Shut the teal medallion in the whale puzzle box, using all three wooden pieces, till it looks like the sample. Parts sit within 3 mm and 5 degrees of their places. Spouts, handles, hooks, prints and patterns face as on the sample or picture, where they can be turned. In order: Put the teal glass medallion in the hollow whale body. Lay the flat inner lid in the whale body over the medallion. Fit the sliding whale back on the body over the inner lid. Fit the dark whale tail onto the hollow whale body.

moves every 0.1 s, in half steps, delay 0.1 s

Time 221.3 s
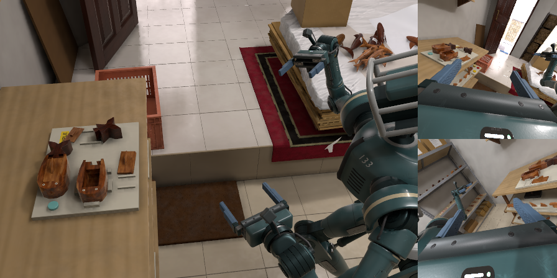C542 R570695548436509424431535563110e634761596 L520698418455508589589493546110e579760365

hold
R500496500 L500496500
R500486500e500486500 L500486500e500486500
R500474500e500474498 L500474500e502474500
R500462500e500462498 L500462500e500462500
R500454500e500454502 L500454500e498454500
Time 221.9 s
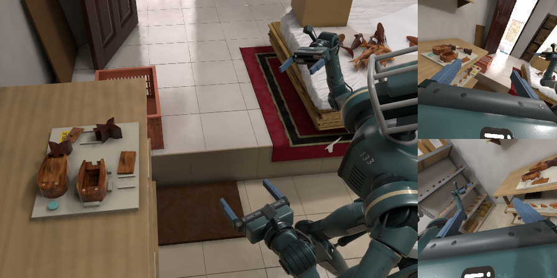C542 R570688548436509424431535563110e634755596 L520691418455508589589493546110e579755365

R500448500e498446506 L500448500e496450498
R500452500e498452504 L500452500e498454498
R500458500e500458500 L500458500e500458500
R500460500e500460498 L500460500e500460500
R500460500e500460500 L500460500e500460500
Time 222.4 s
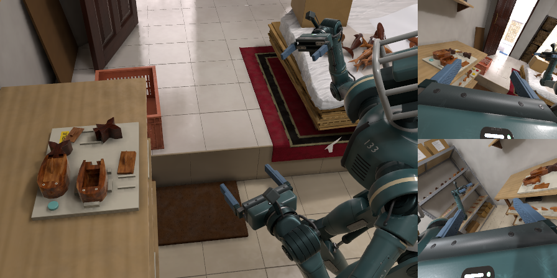C542 R570676548436509424431535563110e634742597 L520678418455508589589493546110e578742365

R500460500e500460500 L500460500e500460500
R500460500e500460500 L500460500e500460500
R500460500e500462500 L500460500e500460500
R500460500e500462500 L500460500e500460500
R500462500e500462498 L500462500e500462500
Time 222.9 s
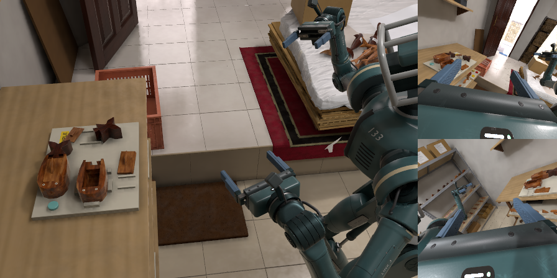C542 R570666548436509424431535563110e634731597 L520668418455508589589493546110e578731365

R500462500e500462500 L500462500e500462500
R500464500e500464500 L500464500e500464500
R500470500e502470496 L500470500e504468502
R500482500e503482492 L500482500e506480504
hold
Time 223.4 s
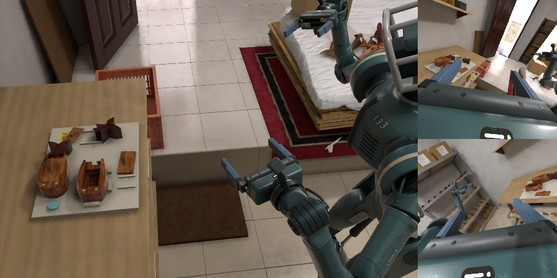C542 R570658548436509424431535563110e634723596 L520660418455508589589493546110e579722365

hold
hold
hold
hold
B502500501
B507498504
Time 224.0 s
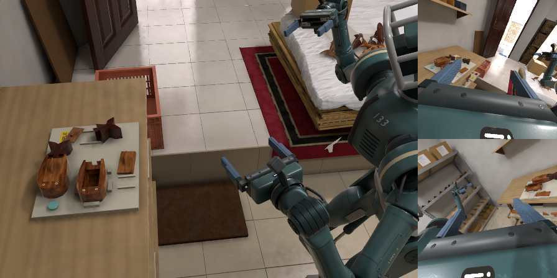C542 R570658548436509424431535563110e634723596 L520660418455508589589493546110e579722365

B516496508
B525494512
B534493516
B541492521
B548490524
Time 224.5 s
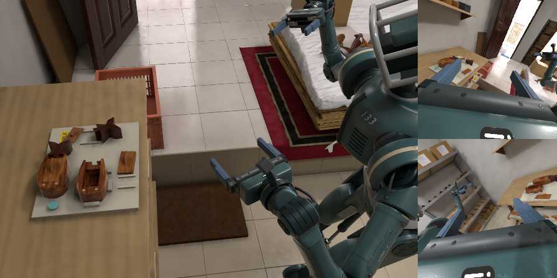C542 R552658549440509421428535559110e613723600 L509660416450508586586493550110e570722366

B554489527
B559488529
B563487532
B566486533
B568486534
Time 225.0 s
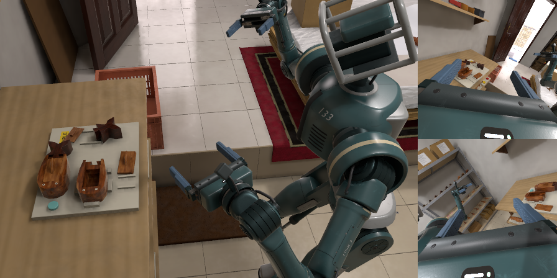C542 R516658547448509415422535552110e566723604 L487660411442508581581493559110e550722368

B568487534
B567487533
B565487532
B562488531
B557488529
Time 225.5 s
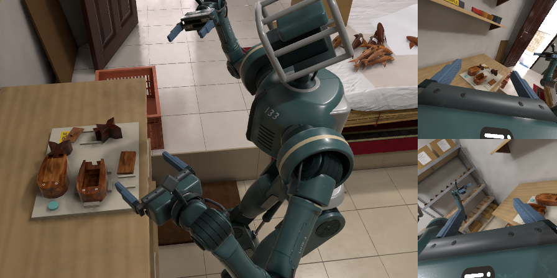C542 R467658539460509409416535540110e514723603 L457660400431508572572493569110e528722366

B552489526
B546490523
B539492520
B532493516
B523495512
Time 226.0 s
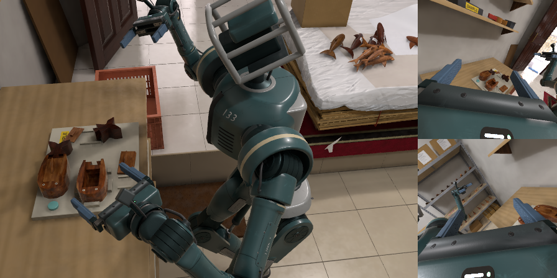C542 R440658531467509406413535534110e480723599 L441660392426508567566493575110e514722364

B514497507
hold
hold
hold
hold
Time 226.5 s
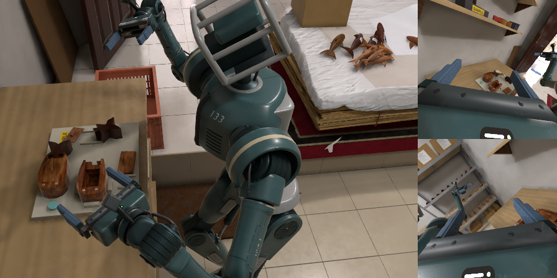C542 R435658529469509405412535532110e476723598 L438660390425508565565493576110e512722363

hold
hold
hold
hold
Re485508489
Re475512480
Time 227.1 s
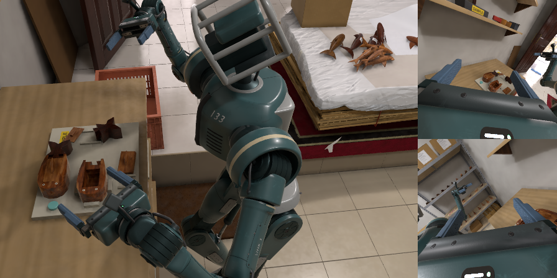C542 R434658529469509405412535532110e474723597 L438660390425508565565493576110e512722363

R500500498500500500460e475512480
R493510492504498500460e485506489
R487522485508496497460e494500498
R476538474514494497460
R469552464518494497464
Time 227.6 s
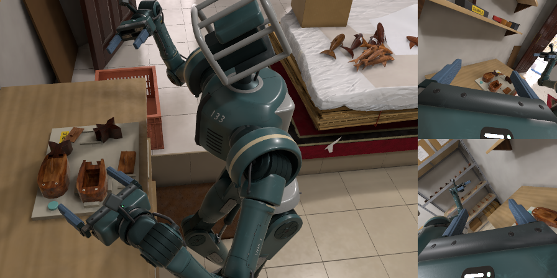C542 R430664525472517405412534532077e471724595 L438660390425508565565493576110e511722363

R463564454524492494500
R456574449528488494500
R452578445528488496500
R450578443528488498500
R450578445530488498500e465442510
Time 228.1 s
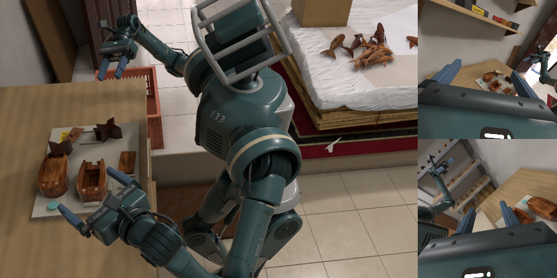C542 R419683512482539410410531531054e468714599 L438660390425508565565493576110e511722363

R452578447530490498500e447462486
R450578445530490498500e433488462
R450578445530488500500e428506445
R450578445530488500500e429516433
R450578445528490502500e435518424
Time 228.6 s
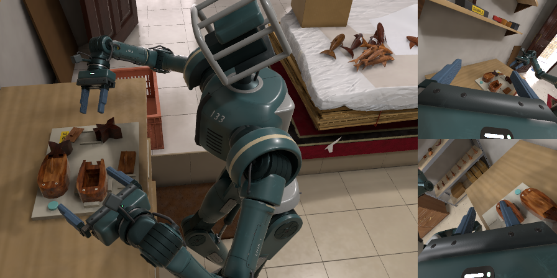C542 R406705498492563423407524529054e450711588 L438660390425508565565493576110e511722363

R450578445528490502500
R450578447530490502500
R448576447530490504500
R448576445528488504500
R448576445528488504500
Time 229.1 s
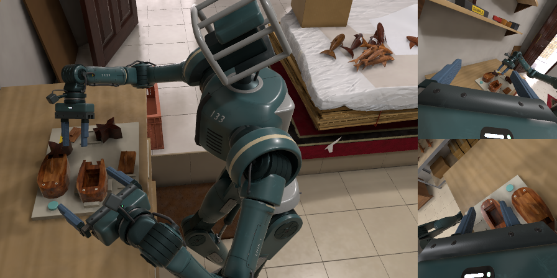C542 R390728483499583445404514523054e436714567 L438660390425508565565493576110e512722363

R448576447528490506500
R448576447529490508500
R448576447529490508500
R453568451526490506500
R459558457522492506500
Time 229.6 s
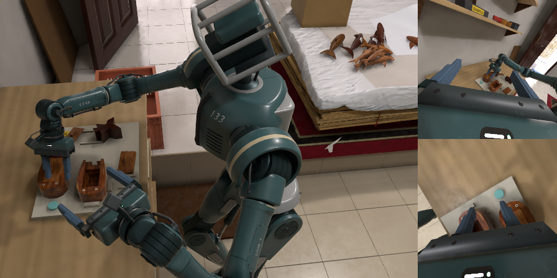C542 R378747471499594467402505517054e428711543 L437660390425508565565493576110e512722363

R468544466517494507500
R476532476510496505500
R487518487506498504500
hold
hold
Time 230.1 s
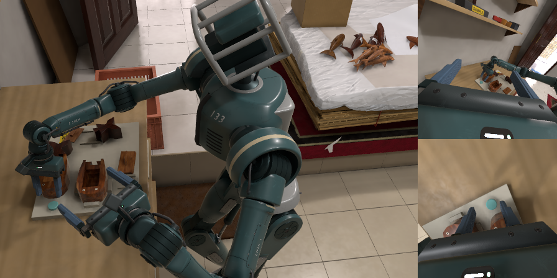C542 R372754466497597476401500514054e427709531 L438660390425508565565493576110e512722363

R498510500498496500500
R496522502498492500500
R494538504500488500500
R492552507500484500500
R492556507500486500500
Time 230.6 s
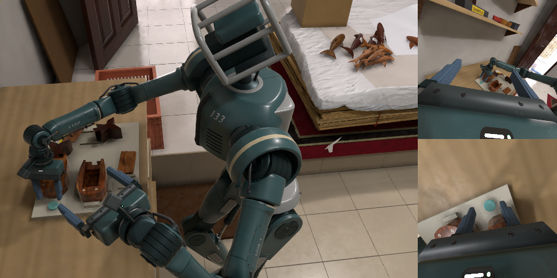C542 R371762467499597476400500505054e428710530 L438660390425508565565493576110e512722363

R494550504500492500500
R498536502500496500500
R500522500
R500510500
hold
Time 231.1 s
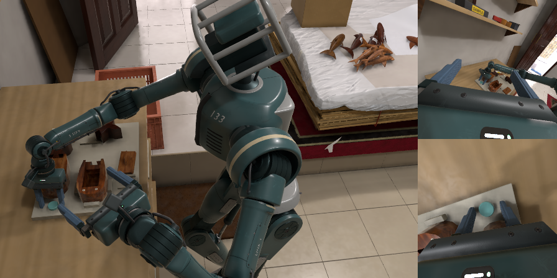C542 R370771468500597476400500500054e429713528 L438660390425508565565493576110e512722363

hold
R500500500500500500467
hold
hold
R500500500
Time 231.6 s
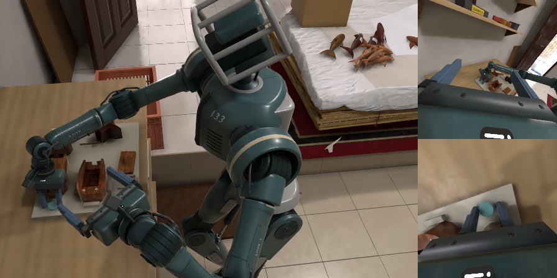C542 R370771468500597476400500500033e429713528 L438660390425508565565493576110e512722363

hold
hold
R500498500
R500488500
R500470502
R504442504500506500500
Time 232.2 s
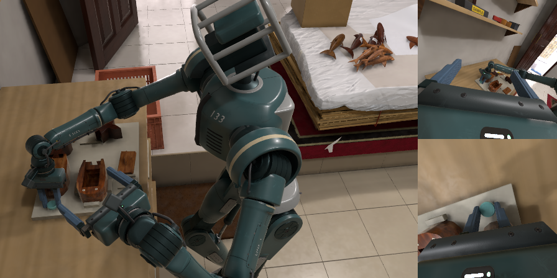C542 R370768468500597476400500500032e428712529 L438660390425508565565493576110e512722363

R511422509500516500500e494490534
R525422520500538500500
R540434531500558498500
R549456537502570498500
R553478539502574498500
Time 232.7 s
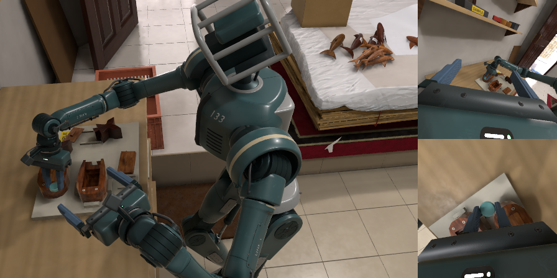C542 R378750474490597478408500540032e429712544 L438660390425508565565493576110e512722363

R553496541500576498500
R553506541500576498500
R553512541502576498500e524532532
R553514539502576498500
R546514535500568498500
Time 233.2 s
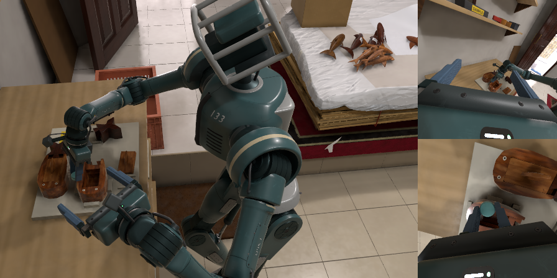C542 R395751485478597490462500592032e435720555 L438660390425508565565493576110e512722363

R540510529500556500500e511512517
R527506520502540500500e503500514
R517504513502524498500e499494510
R508502505500510498500e498494504
hold
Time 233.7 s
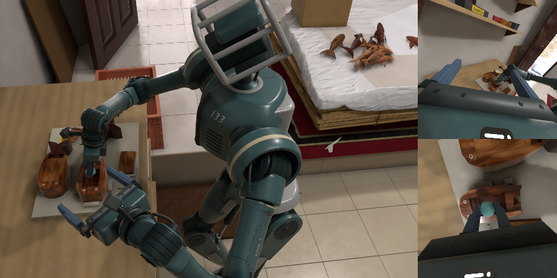C542 R400753489476597496487500599032e436721559 L438660390425508565565493576110e511722363

R500500500500500500500
hold
R498502500
R498510502500502500500
R498518504500504500500
R496526506
R496532506500502502500
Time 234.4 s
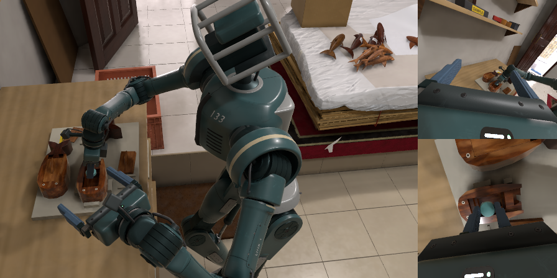C542 R400756490476597497489500599032e437722559 L438660390425508565565493576110e512722363

R498538502
R500540500
R500540500
R500536500
R500526500
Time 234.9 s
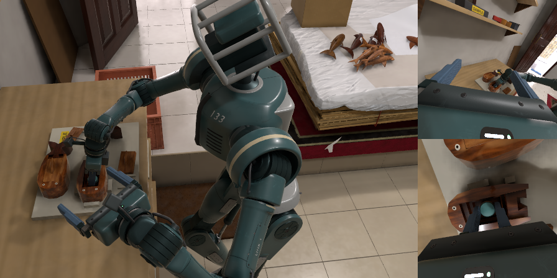C542 R400766490475597497489500599032e440725560 L438660390425508565565493576110e512722363

R500516498
R500510500
R500504500
hold
hold
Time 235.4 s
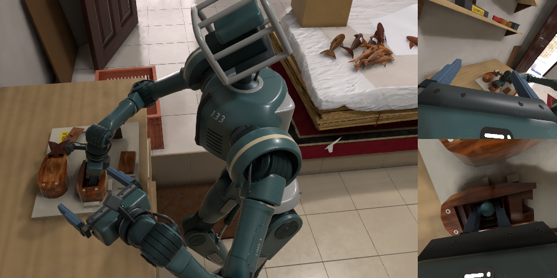C542 R399769490475597497489500599032e440726560 L438660390425508565565493576110e512722363

R500502500500500498510
R500502500500500498507
hold
hold
R500494500
R500482500
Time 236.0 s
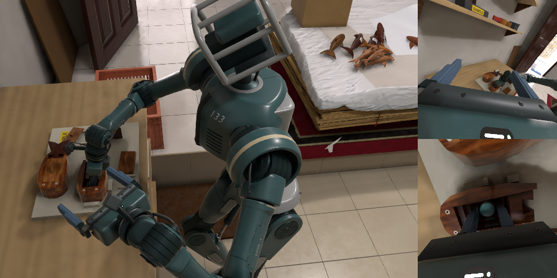C542 R399769490476597497489500599039e440726560 L438660390425508565565493576110e512722363

R500462500
R500438502
R491432517500494502500
R477444542498480504500
R464466563496466506500
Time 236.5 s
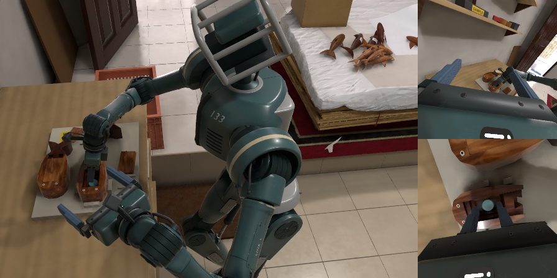C542 R397755494475597495483501598039e438720564 L438660390425508565565493576110e512722363

R455488577494458506500
R454500583492456507500
R454504587490456507500
R454504587490454505500
R454504585492454505500
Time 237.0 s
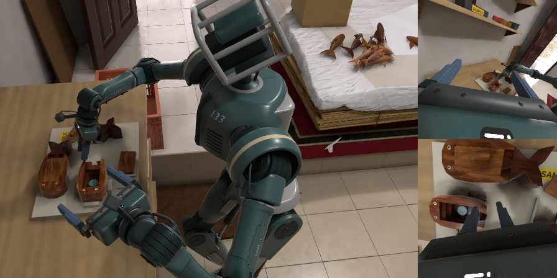C542 R387753515474594480449504586039e448712585 L438660390425508565565493576110e512722363

R454502585492454505500
R456502585490454505500
R456502585490454505500
R456504585490454503500
R457506581490456503500
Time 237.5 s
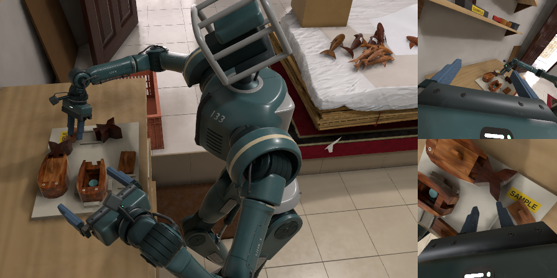C542 R373754541485591461416508553039e451707591 L438660390425508565565493576110e512722363

R463510573492460503500
R474518554494470500500
R486522531496482500500
R495520512
hold
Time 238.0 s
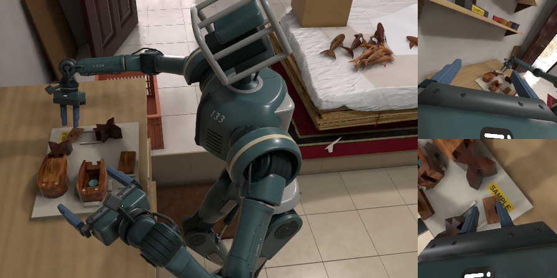C542 R368758554494589454406510532039e446708585 L437660390425508565565493576110e512722363

R500502500502500500500
hold
hold
R500508502500500502500
R498520504
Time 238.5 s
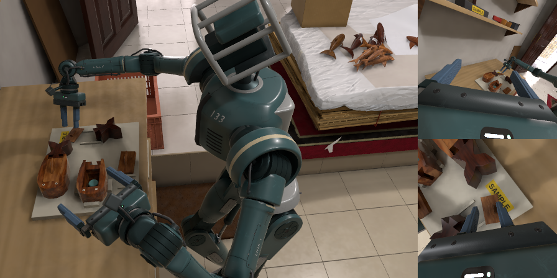C542 R368759554494589455406510532039e446709585 L438660390425508565565493576110e512722363

R498532504500502502500
R498540502
R500534500
R500524500
R500512500
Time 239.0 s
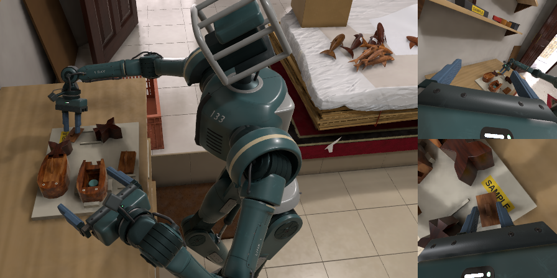C542 R367767555493589455406509532039e446711584 L438660390425508565565493576110e512722363

hold
hold
hold
hold
R500500500498500500461
hold
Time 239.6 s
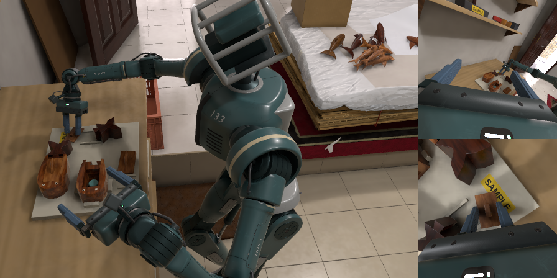C542 R367767555493589454406509532029e446712583 L438660390425508565565493576110e512722363

R500500500
hold
hold
hold
R500492500
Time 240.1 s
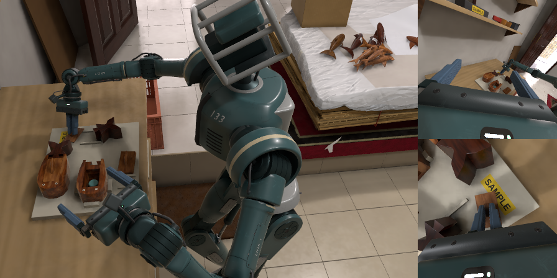C542 R367767555493589454406509532010e446712583 L438660390425508565565493576110e512722363

R500480500
R502458496502498502500
R507432489
R518424469500494502500
R532432442498488502500
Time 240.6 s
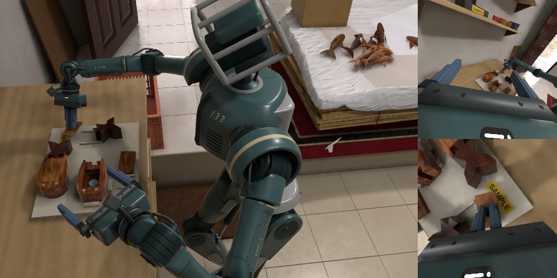C542 R369754551492589455405507530010e447707587 L438660390425508565565493576110e511722363

R545456421498484502500
R550482408498482504500
R552498404498480504500
R553502400498480504500
R553502402498480504500
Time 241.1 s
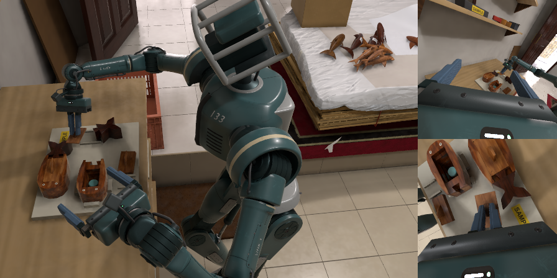C542 R383749523497588453401504512010e448709588 L438660390425508565565493576110e512722363

R552502402496480504500
R552502402496480504500
R552502402498482504500
R550504406498482504500
R546508415498484502500
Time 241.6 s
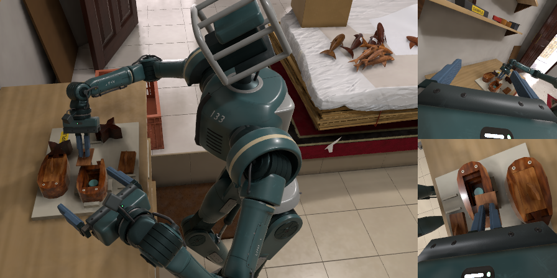C542 R395750499502587451400500496010e444714580 L438660390425508565565493576110e512722363

R536514435498488502500
R520520463498492502500
R507520483
R502510496
hold
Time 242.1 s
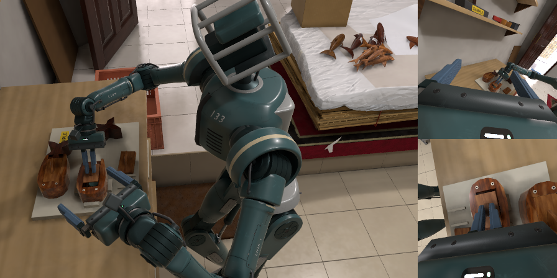C542 R400754489504587451401499489010e443717575 L438660390425508565565493576110e512722363

hold
hold
R498502502
R498508502500500498500
R498512500
R498512500498502498500
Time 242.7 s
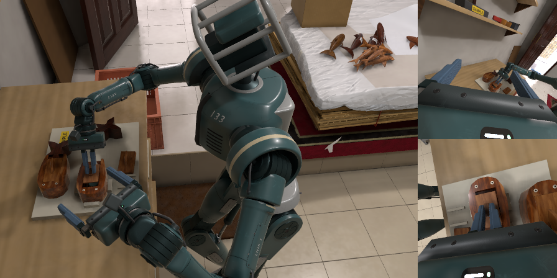C542 R400755490505587450401500489010e443718575 L438660390425508565565493576110e512722363

R498510500
R500510500
R500512500
R500512500
R500512500
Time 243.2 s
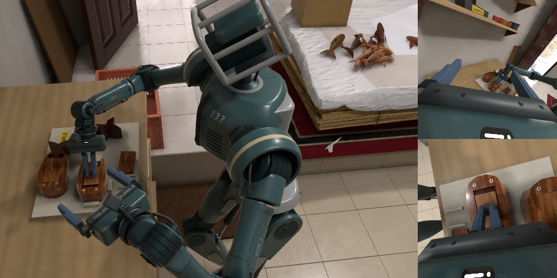C542 R400758490505586450400500490010e444719575 L438660390425508565565493576110e512722363

R500510500
R500510500
R500510500
R500512498
R500512498
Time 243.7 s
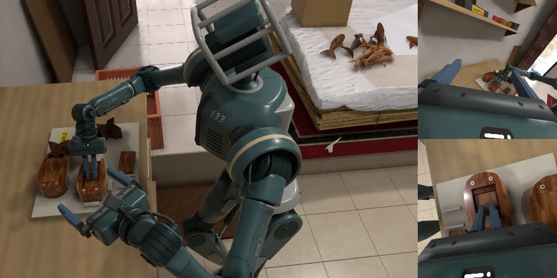C542 R400762490505586450401500490010e444720575 L438660390425508565565493576110e512722363

R500512500
R500510500
R502508500
hold
R500500500500500500500
hold
